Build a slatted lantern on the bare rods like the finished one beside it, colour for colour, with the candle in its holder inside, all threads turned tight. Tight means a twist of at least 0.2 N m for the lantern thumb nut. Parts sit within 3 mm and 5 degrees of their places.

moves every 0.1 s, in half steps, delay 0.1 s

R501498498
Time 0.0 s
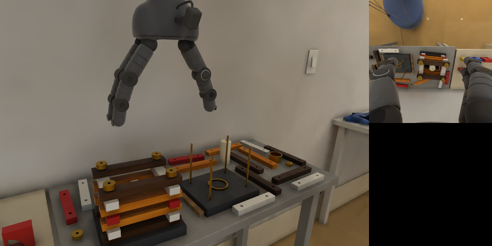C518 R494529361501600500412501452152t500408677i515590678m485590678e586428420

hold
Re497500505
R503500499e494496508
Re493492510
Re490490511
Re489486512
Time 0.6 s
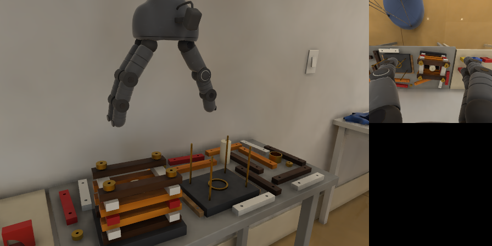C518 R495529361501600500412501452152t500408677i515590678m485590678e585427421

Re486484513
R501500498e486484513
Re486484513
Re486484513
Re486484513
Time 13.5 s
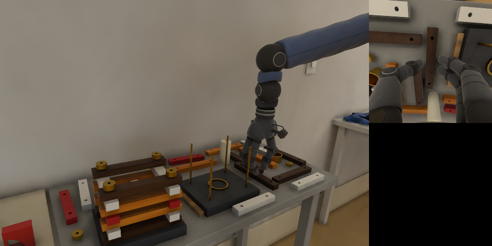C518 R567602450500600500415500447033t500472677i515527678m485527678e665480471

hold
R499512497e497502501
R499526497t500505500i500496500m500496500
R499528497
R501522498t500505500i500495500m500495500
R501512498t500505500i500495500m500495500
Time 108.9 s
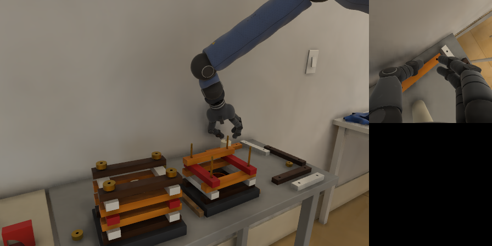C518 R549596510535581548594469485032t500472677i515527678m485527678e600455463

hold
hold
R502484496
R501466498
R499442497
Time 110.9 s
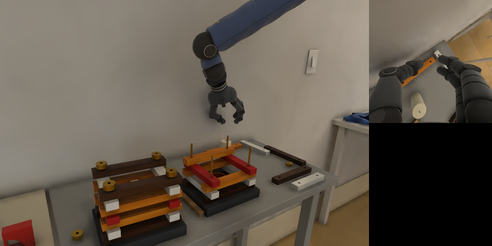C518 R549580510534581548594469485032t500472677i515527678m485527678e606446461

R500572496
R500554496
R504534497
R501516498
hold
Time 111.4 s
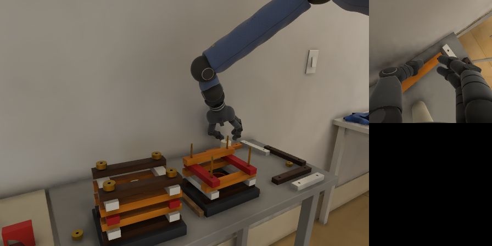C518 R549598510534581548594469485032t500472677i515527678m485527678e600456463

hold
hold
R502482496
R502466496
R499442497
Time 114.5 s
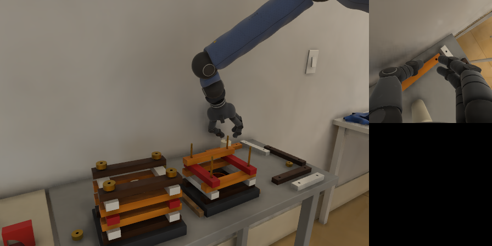C518 R549592510534581548594469485032t500472677i515527678m485527678e603453463

R499420497e511460488
R499438497
R501458498
R501478498
hold
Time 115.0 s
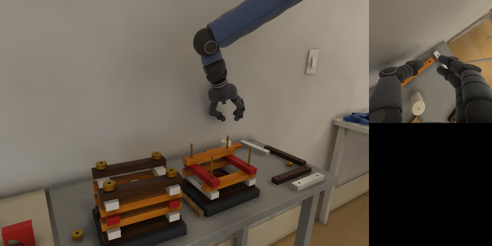C518 R549575510534581548594469485032t500472677i515527678m485527678e608442460

hold
R499510497
R499526497
R501550498
R501568498
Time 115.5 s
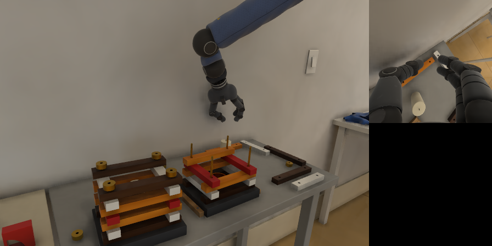C518 R549577510534581548594469485032t500472677i515527678m485527678e607444461

R501576498e469554511
R500574496e471548508
R500556496
R502534496
R502514496
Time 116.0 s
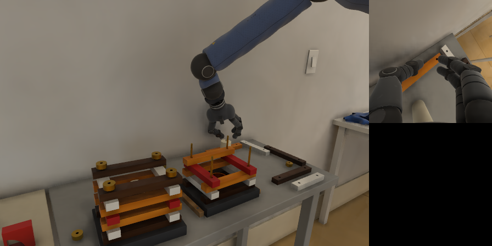C518 R549596510535581548594469485032t500472677i515527678m485527678e600455463

hold
hold
R499482497
R499466497
R499444497
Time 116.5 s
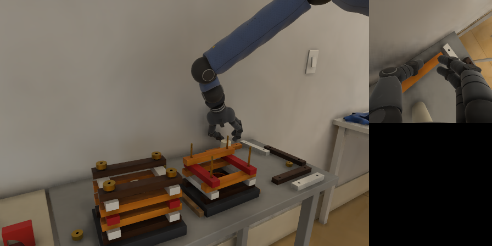C518 R549596510534581548594469485032t500472677i515527678m485527678e601454463

R501426498
R501416498
R500420496e513460489
R499438497
R499456497
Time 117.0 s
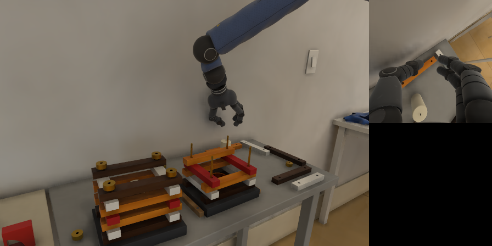C518 R549579510534581548594470485032t500472677i515527678m485527678e606445461

R501478498
hold
hold
hold
R499510497
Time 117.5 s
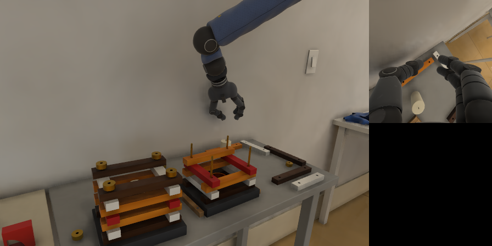C518 R549574510534581548594469485032t500472677i515527678m485527678e608442460

R499526497
R499550497
R499568497
R502576496
R502572496e473546509
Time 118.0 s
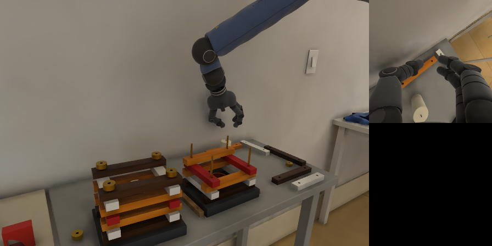C518 R549585510534581548594469485032t500472677i515527678m485527678e604449462

R500554496e477538506
R499532497
R502516496
hold
hold
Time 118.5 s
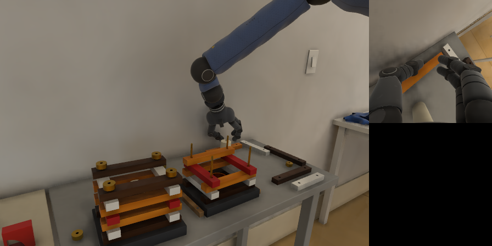C518 R549598510534581548594469485032t500472677i515527678m485527678e600456463

hold
R499482497
R499466497
R501444498
R501426498
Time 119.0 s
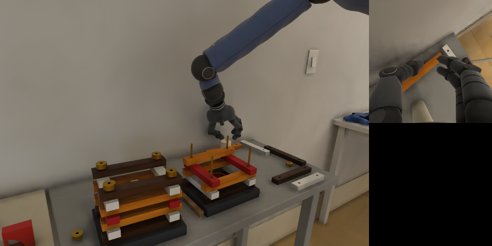C518 R549595510534581548594469485032t500472677i515527678m485527678e601454463

R501416498
R500418496e511458488
R500438496
R499458497
R500480500
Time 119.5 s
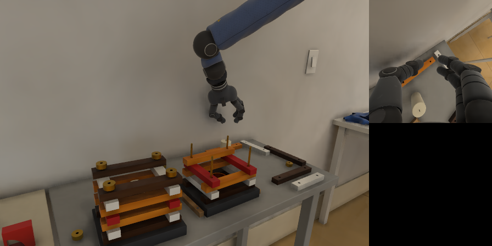C518 R549576510534581548594470485032t500472677i515527678m485527678e607443460

hold
R499496497
hold
hold
hold
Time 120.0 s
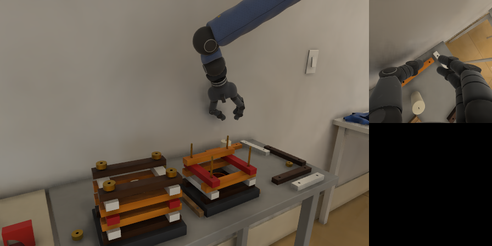C518 R549574510534581548594469485032t500472677i515527678m485527678e607442460

R501510498
R501526498
R501550498
R500568496
R500576496
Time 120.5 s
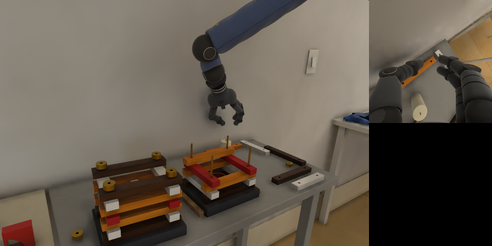C518 R549582510534581547594469485032t500472677i515527678m485527678e606446461

R500572496
R501556498e477540506
R501534498
R500514496
hold
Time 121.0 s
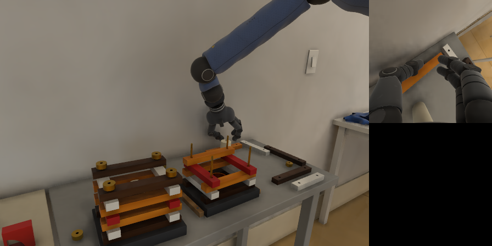C518 R549598510534581548594469485032t500472677i515527678m485527678e600456463

R502496496500500500500
hold
R501494498
R501484498
R499468497
R499444497
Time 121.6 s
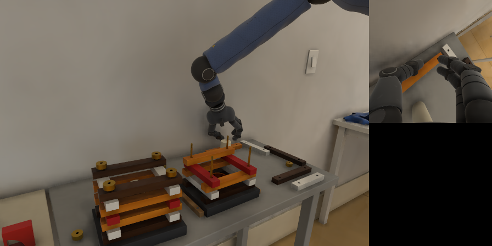C518 R549596510534581548594469485032t500472677i515527678m485527678e600456463

R501424498
R502416496
R500420496e514460489
R499438497
R498458499
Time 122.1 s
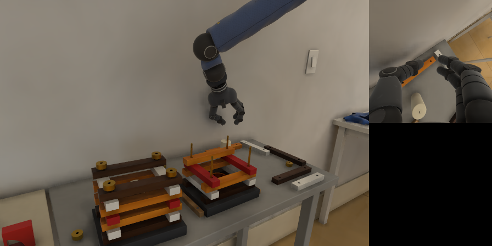C518 R549577510534581548594469485032t500472677i515527678m485527678e606445461

R501480498
hold
R499496497
hold
hold
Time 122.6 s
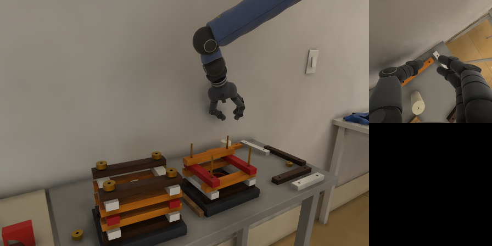C518 R549574510534581548594469485032t500472677i515527678m485527678e607442460

hold
R501510498
R501524498
R501540498
R499550497
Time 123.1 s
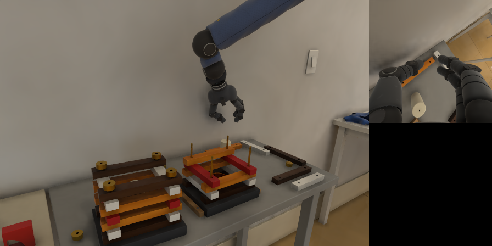C518 R549579510534581547594469485032t500472677i515527678m485527678e606445461

R500556496
R500556496e478538507
R501554498
R501554498
R502550496
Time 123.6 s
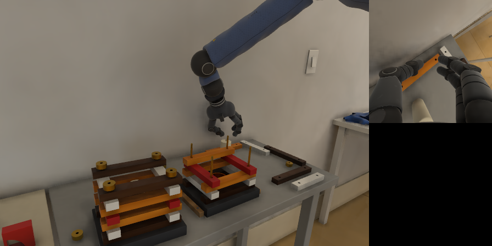C518 R549594510535581548594469485032t500472677i515527678m485527678e601453462

R502546496
R501534498
R502524496e502536510
R506510488e516530513
R513500480e520526513
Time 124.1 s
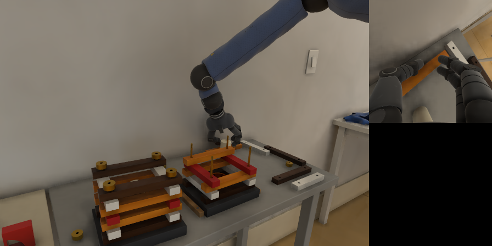C518 R549605510535581548594469485032t500472677i515527678m485527678e599461464

R516496474
R517496471
R515496472
R513494475
R508482484500502500500
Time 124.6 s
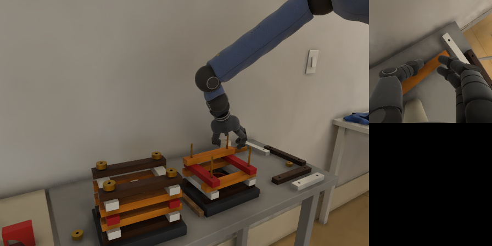C518 R553605503534581548594469485032t500472677i515527678m485527678e604463466

R506472489497506501500
R505476487491514504500
R507488481486522509500
R507496481486526511500
R507498481485526512500
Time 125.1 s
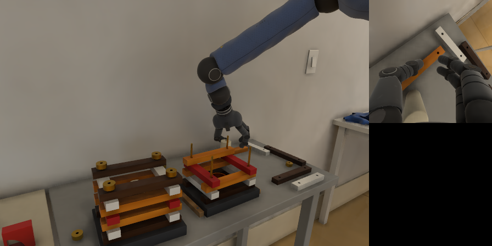C518 R555601499535586538593472476032t500472677i515527678m485527678e609461467

R506498483486528513500
R505496487488528514500e534510508
R503498490488528514500
R500496491487528516500
R500498496489528517500
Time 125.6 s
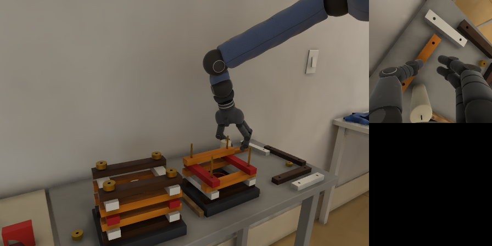C518 R556601495530594517586481453032t500472677i515527678m485527678e622464470

R498498499491528518500
R497498501493528519500
R494498503494528517500
R493498505495528518500
R491498509496530521500
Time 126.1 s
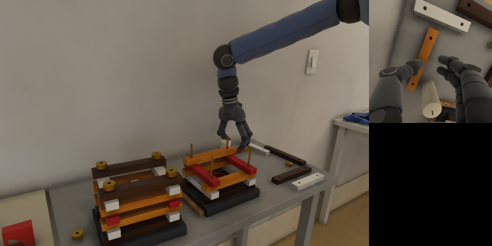C518 R555602496519598505574489434032t500472677i515527678m485527678e632468471

R492498512496530521500
R491498513497530519500e544518502
R489498512500526518500
R489496508502520514500
R496496503500512509500
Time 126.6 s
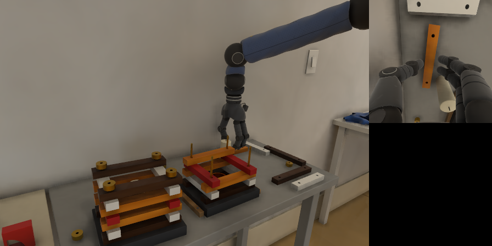C518 R551602499502600500556499417032t500472677i515527678m485527678e644472472

hold
R501498498
hold
hold
hold
R499510493500502500500
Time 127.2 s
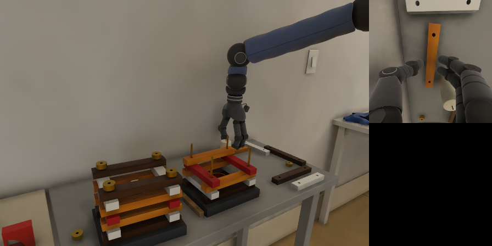C518 R551602500500600500553500415032t500472677i515527678m485527678e648473472

R497522492501504498500t500505500i500496500m500495500
R497526494
R497522496t500505500i500496500m500495500
R502512496t500505500i500496500m500495500
R502502496t500501500i500496500m500499500
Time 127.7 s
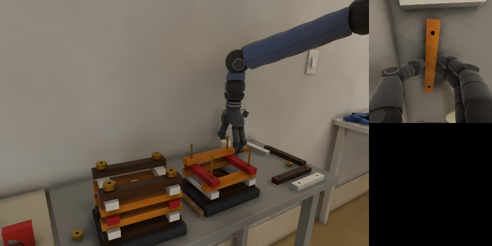C518 R551609499501600500551500414024t500476677i515523678m485523678e645476473

Rt500505498i500497499m500496498
Rt500515494i500491497m500489496
R499494497t500522490i500485494m500483493
R499480497t500521492i500486495m500484495
R499462497t500520492i500485494m500483494
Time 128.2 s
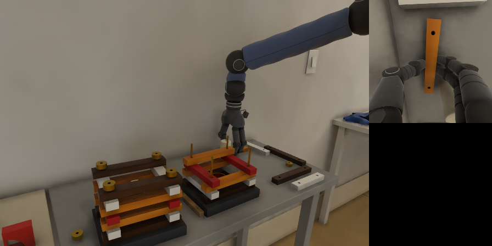C518 R551608499501600500551500414020t500479676i515522678m485521678e646476473

R501436498t500520492i500484494e509474496
R500414496e510464494
R497400487e513462493
R497400476500500500500e511462492
R489414452
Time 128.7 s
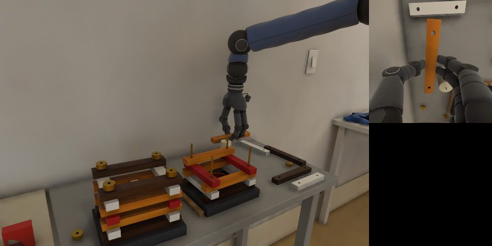C518 R550588497500600500551500414020t500479676i515521678m485521678e649469471

R483432424
R481448409
R480454404e491478495
R479456401498498499500e487476495
R479454401e485472494
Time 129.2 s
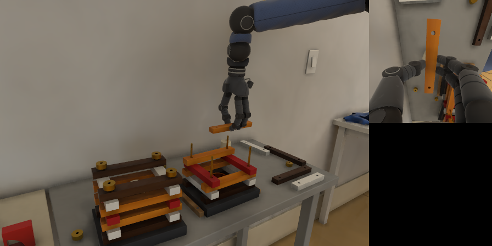C518 R546573476500600501551501414020t500479676i515521678m485521678e651461469

R480458400e472452488
R480462400e471450487
R477474396500498500500e468470492
R478490394e463488497
R478496394e458492499
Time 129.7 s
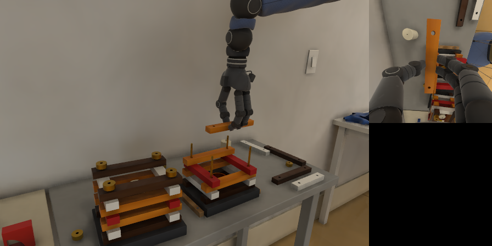C518 R540564450499600502553502415020t500479676i515521678m485521678e644449467

R478498394e450492497
R479498397497498501500e451492495
R481498407e454494494
R487498430e464494495
R493498453e477498497
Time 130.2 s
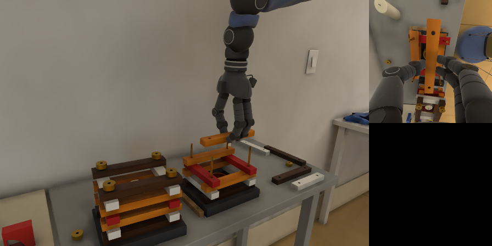C518 R535564424499600502553502415020t500479676i515521678m485521678e630445465

R497498476t500519492i500485494e493506501
hold
R499496497
hold
hold
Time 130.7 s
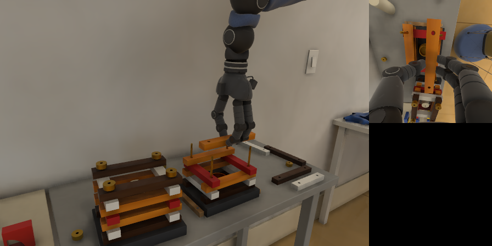C518 R534564420499600501553501415020t500479676i515521677m485521678e627445464

hold
R506502485
R513508475
R514512473
R511514479
R505516487
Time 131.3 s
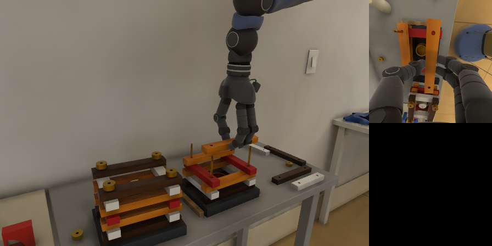C518 R536566416499600501553501415020t500479676i515521677m485521678e626446465

R501518494498500499500
R502524496
R501534498
R498548499498500499500e486532509
R498556499496500495500t500515495i500488496m500487496e484534510
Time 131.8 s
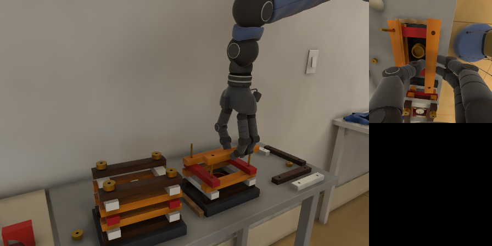C518 R537573415500600500553500415020t500479676i515521677m485521678e624450466

R498546499t500505499i500496499m500496499e489530508
R501532498t500499500i500501500m500501500
R501512498t500498500i500502500m500502500
R502502496t500497500i500503500m500503500
Rt500497500i500503500m500503500
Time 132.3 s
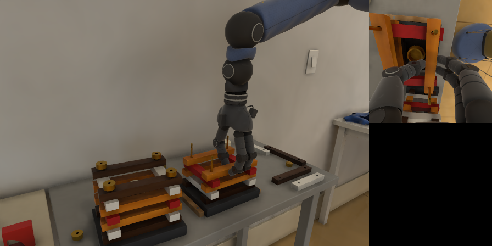C518 R537584415502600498553497415024t500477677i515523678m485523678e620456467

Ri500503500m500503500
Rt500498500i500501500
Rt500498500i500501500
R499490497t500498500
R500476500
R501456507500494500500
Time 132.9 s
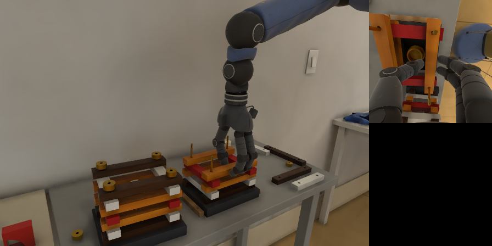C518 R537584415501600498553498415031t500473677i515526678m485526678e620456467

R502434517500486500500
R504424536500478500500t500493500i500508500m500508500e544464493
R506428557500466500500e551464493
R508448576502454501500e550478494
R508476590503446499500t500497500e545496501
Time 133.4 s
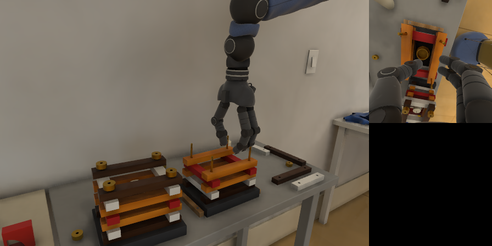C518 R538566426501600498570498429044t500466677i515533678m485533678e633446466

R507500596503444499500e538506504
R508518594502444501500
R509528592504444502500
R509538588504446502500
R510542586504448502500e512520506
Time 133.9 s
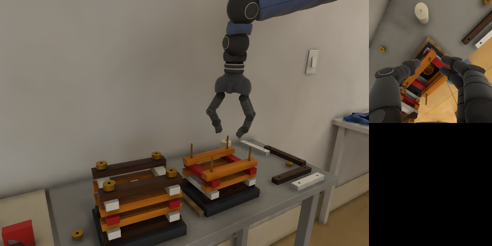C518 R539569450501600499595499469047t500465677i515534678m485534678e640449466

R509546588504448502500e506520505
R506542584504450502500
R507540578504454502500
R505532564504462502500e507542513
R505522543502472501500e507544513
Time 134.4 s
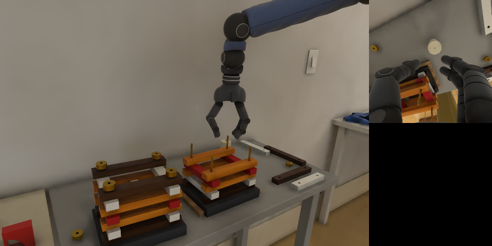C518 R542581473500600499599500516047t500464677i515534678m485534678e642454468

R504512522502484501500e503524506
R501502507e499510502
Re499508502
hold
hold
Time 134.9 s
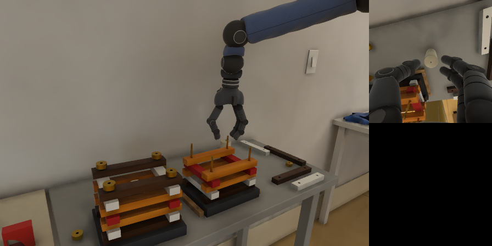C518 R542584480500600500596500529047t500464677i515534678m485534678e644460470

R500510496
R500520496
R500526496
R500528496t500504500i500496500m500495500
R500524496t500505500i500495500
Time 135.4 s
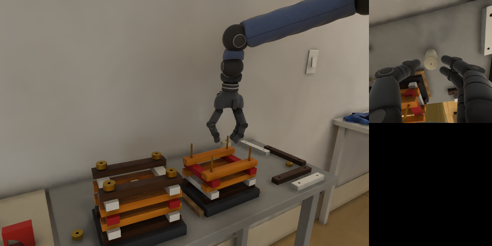C518 R542589480500600500596500529047t500464677i515534678m485534678e643462470

R502518496t500505500m500495500
R502508496t500505500i500495500m500495500
Rt500505500i500495500m500495500
Rt500501500i500500501m500499500
Rt500506498i500496499m500495499
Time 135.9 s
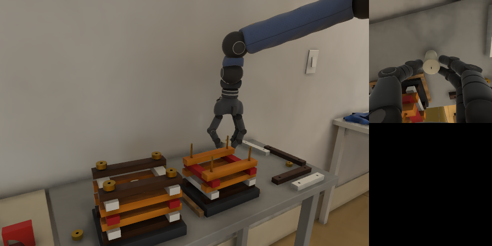C518 R542593479500600500596500529034t500471677i515528678m485528678e642464471

R499494497t500512496i500492497m500491497
R498482495t500515495i500489496m500489496
R497464487500498500500t500512496i500491497m500490497
R496442473t500512496i500491498m500490497e501472494
R492424460500498500500
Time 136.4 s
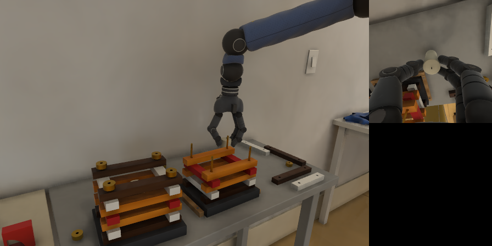C518 R542589478500600500595500530030t500474676i515526677m485526678e643461470

R488410449501496498500
R488408444501496498500
R487408442500496500500e496458487
R487408442498496499500e494456486
R486410439498496499500e490456484
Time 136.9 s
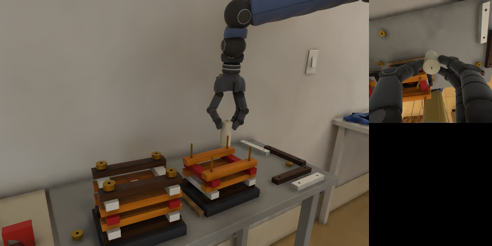C518 R539568466499600501595500533030t500474676i515526678m485526678e644451467

R485416434498496499500t500511497i500492498m500491498e487454482
R480434420498494499500e474438476
R478460408498494499500e465444477
R476494402498492499500t500510497e459474488
R477526405498492499500i500493498m500492497
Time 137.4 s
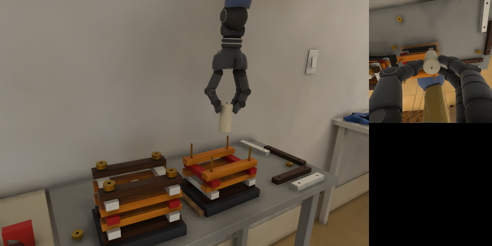C518 R535549446500600501593500537030t500474676i515526678m485526678e639436461

R481556418498494499500t500509497
R487574435500496500500m500493498
R492584455t500508497i500494498e459542515
R496582473t500509497i500493498m500492498
R498564486e485558521
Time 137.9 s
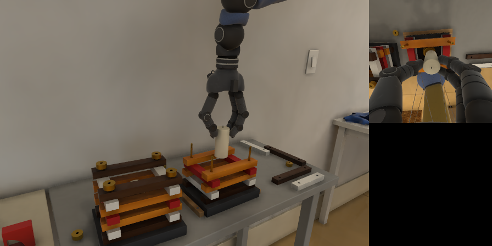C518 R530565427501600501591499541030t500473676i515527678m485526678e624440462

R499542493499498502500t500510497e495548518
R500518496m500491498
R500502496
hold
hold
